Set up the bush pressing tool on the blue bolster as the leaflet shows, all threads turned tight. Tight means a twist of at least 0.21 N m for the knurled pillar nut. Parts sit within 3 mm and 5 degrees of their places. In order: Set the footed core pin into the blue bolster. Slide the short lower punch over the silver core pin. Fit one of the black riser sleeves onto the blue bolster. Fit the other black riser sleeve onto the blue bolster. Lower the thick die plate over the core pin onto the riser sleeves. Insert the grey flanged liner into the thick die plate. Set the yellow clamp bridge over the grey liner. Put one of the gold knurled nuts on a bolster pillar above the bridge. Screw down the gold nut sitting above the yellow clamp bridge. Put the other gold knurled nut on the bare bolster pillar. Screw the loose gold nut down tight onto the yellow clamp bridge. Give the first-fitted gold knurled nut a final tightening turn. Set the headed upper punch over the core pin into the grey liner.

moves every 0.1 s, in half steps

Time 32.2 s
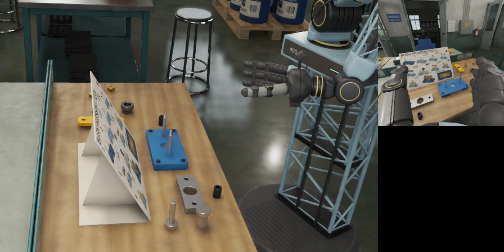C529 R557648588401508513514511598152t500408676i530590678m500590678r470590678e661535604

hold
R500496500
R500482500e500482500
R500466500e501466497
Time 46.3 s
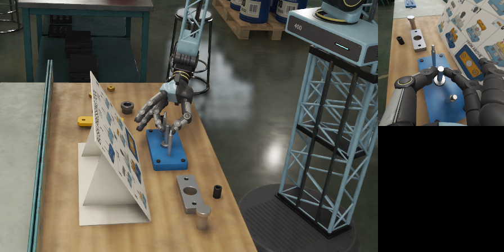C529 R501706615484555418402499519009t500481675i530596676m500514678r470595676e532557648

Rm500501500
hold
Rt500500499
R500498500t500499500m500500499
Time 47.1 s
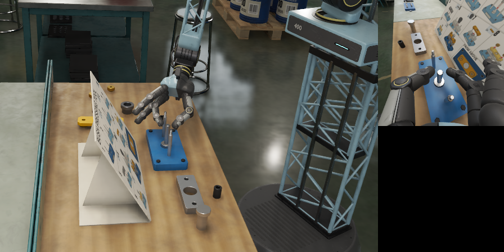C529 R500699615481555419403499522031t500471676i530607670m500525678r470608670e535550648

R467434532500532500500t500493500i500515489r500514490
R447460553500536500500t500498500i500512491r500508493
R431492566500538500500i500509493m500501500r500505496
R426512569500540500500r500503497e484514520
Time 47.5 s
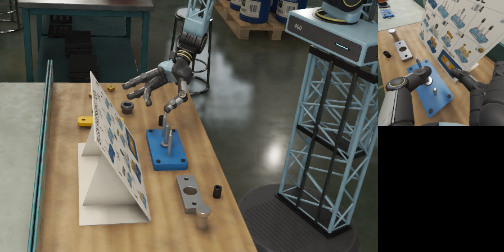C529 R490689625461555426411499545045t500465676i530623659m500533678r470621661e538540653

R430524567501540502500r500505496e482524512
R428524568501540502500e481526515
R429526569501540502500r500503497e481528515
R427524570501540502500e484528511
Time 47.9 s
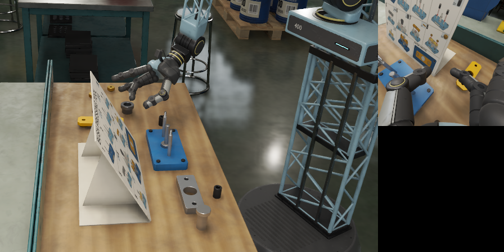C529 R477694638444555438425499566044t500465676i530624657m500533678r470624657e534545657

R428524568501540502500e485530506
R428526568500540500500e486528503
R427524566500540500500
R427526566501542502500
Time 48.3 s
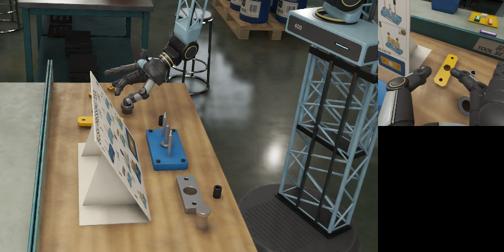C529 R459699654428555457449499586044t500465676i530624657m500533678r470625657e531551659

R427526566501542502500
R427526566503540501500e489534492
R429530562503538501500e489538485
R438534553501536502500e489544481
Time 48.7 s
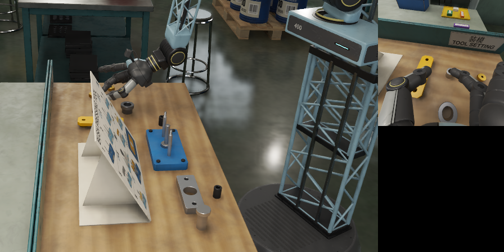C529 R443705668419555479474498597044t500465676i530624657m500533678r470625657e528557659

R461538533500528500500e491544480
R483536514500518500500
R497526502503512501500
R498514501
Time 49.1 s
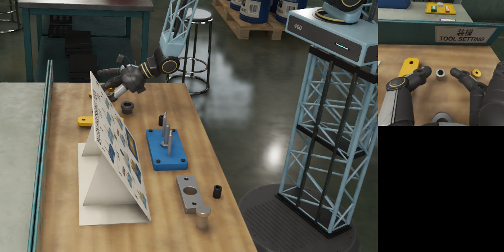C529 R438711673416554492489498599044t500465676i530624657m500533678r470625657e526565656

hold
R500502500
hold
hold
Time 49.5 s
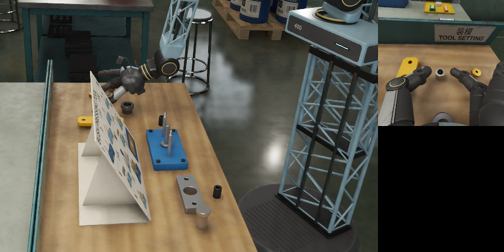C529 R438712673416554493490498599044t500465676i530624657m500533678r470625657e526566655

R500500500
hold
hold
hold
R494510501
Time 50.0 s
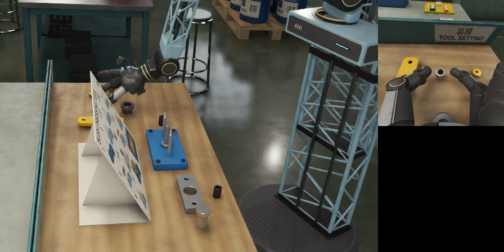C529 R438712673416554493490498599044t500465676i530624657m500533678r470625657e526566655

R487518501497502499500
R485526502
R491526500
R497524499
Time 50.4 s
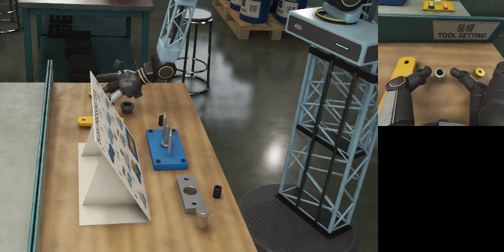C529 R435717673417555493491499600044t500465676i530624657m500533678r470625657e525570656

R500518500
R500512500
R500506500
R500502500
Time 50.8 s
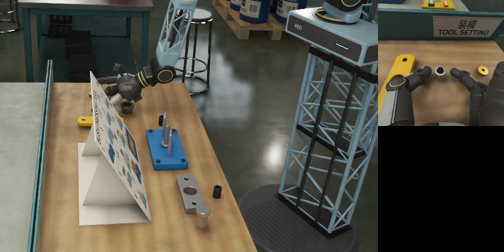C529 R435720673416554493491499600044t500465676i530624657m500533678r470625657e524573656

hold
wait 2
Rt500503500m500497500
Rt500505500m500495500
hold
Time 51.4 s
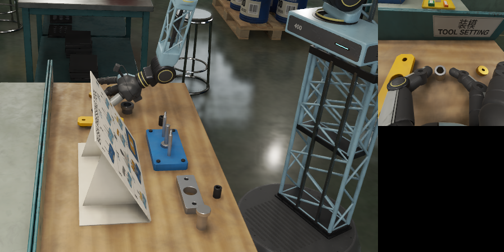C529 R435720673416555493491499600038t500468676i530624657m500529678r470625657e524573656

Rt500505500m500495500
Rt500504500m500495500
Rt500504500
Rt500504500m500496500
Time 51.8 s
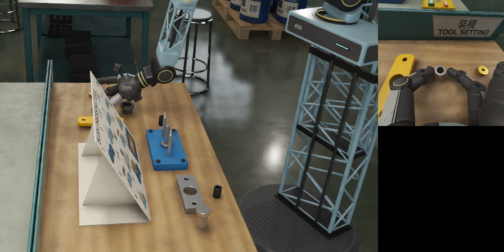C529 R435720673416555493491499600028t500473676i530624657m500524678r470625657e524573656

Rt500504500m500496500
Rt500499500m500496500
Rt500499500m500499500
Rt500509497i500498501m500487495r500497503
Rt500519494i500495504m500474489r500493506
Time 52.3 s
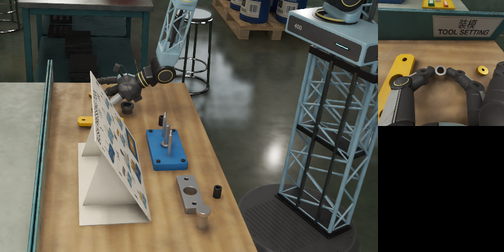C529 R435720673416555493491499600024t500474676i530624658m500521678r470625657e524573656

Rt500525490i500493506m500465483r500493506
Ri500492506m500466483r500492506
R500488500500498500500t500524490i500492506m500465483r500492506
R502472499500494500500i500492506r500492506e505474502
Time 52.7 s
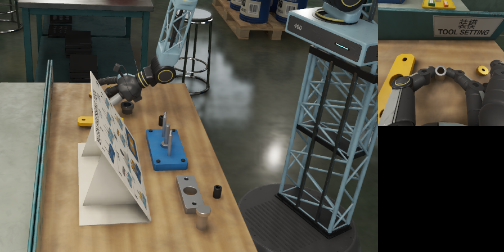C529 R435719673417555492490499600020t500476675i530614665m500520677r470615665e524573657

R515454489500486500500i500492505r500492505
R536446471500476500500i500492505r500492505
R554446454500468500500i500492505r500492505
R566454442500462500500i500492505r500492505e515446510
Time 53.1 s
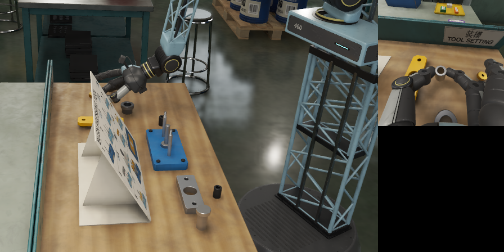C529 R442709668419555480475498597020t500476675i530605671m500520677r470605671e526562659

R572460437500460500500e515456503
R574462436500460500500e515458503
R574462436498460501500e514460501
R574462436497460499500e516462500
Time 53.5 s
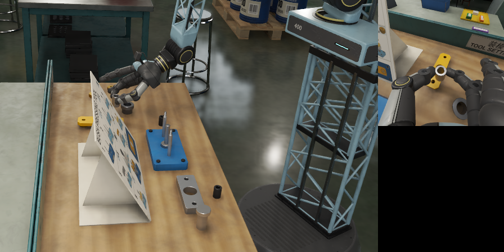C529 R455702656426555462453498588020t500476675i530599675m500520677r470600675e530553658

R573464434499460498500e519460496
R573462434500460500500e519462496
R573460434498460501500e519464494
R573462434497460499500e521464493
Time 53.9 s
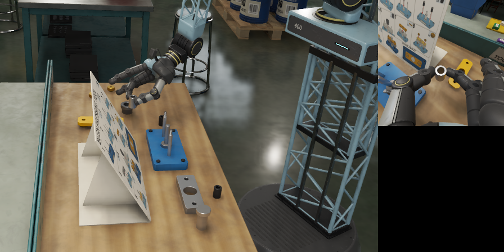C529 R473693641441554441429498570020t500476675i530599675m500520677r470600675e534545657

R573462434499460498500e523464492
R571460435500458500500e524464489
R573462434500458500500e524466486
R572464432499460498500e525468484
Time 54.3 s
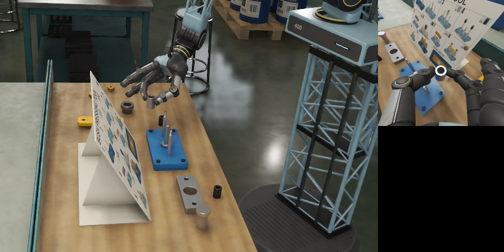C529 R488686627460555427412498547020t500476675i530599675m500520677r470600675e539537654

R567482435499462498500e515486482
R558514445499462498500e499516478
R540536461499468498500
R519540480498478501500
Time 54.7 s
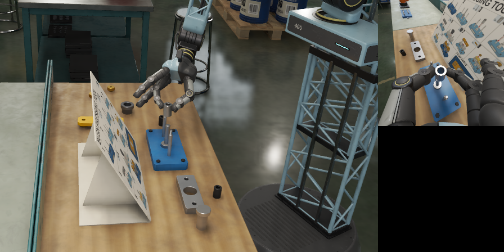C529 R500687616479555419403499524020t500476675i530599675m500520677r470599675e540538650

R506528494498488501500
R503518501
R501510502500498500500
hold
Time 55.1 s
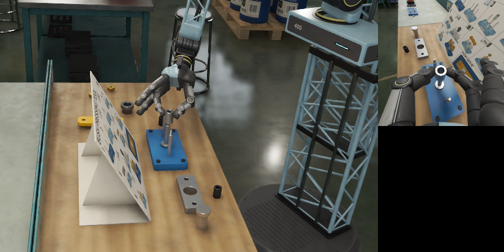C529 R501691615484554418402499518020t500476675i530599675m500520677r470600675e538543650

R500500500
hold
hold
hold
R498506501
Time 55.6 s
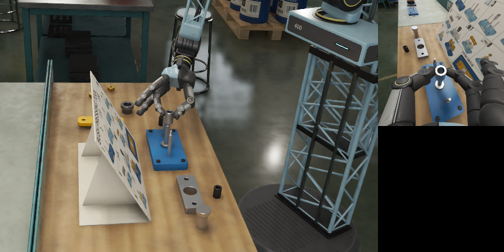C529 R501692615484554418402498518020t500476675i530599675m500520677r470600675e538543650

R497512499502500499500
R497518499
R499518498
R500526500
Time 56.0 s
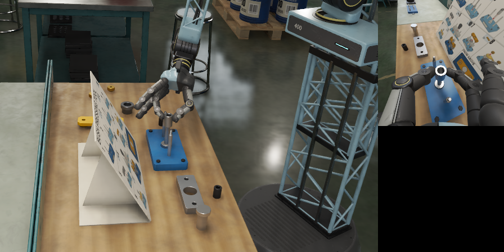C529 R501695615484555418402499518020t500476675i530599675m500520677r470600675e536546649

R500534500
R500544500
R500548500
R501552502e483548491
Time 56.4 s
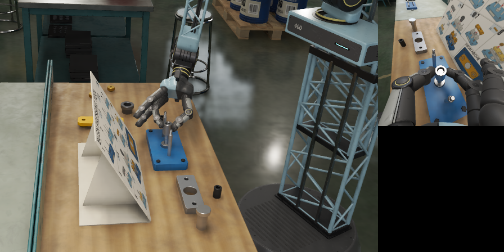C529 R501702615484555418402499518020t500476675i530599675m500520677r470600675e533554649

R501548502
R502532499
R500516500
R500506500
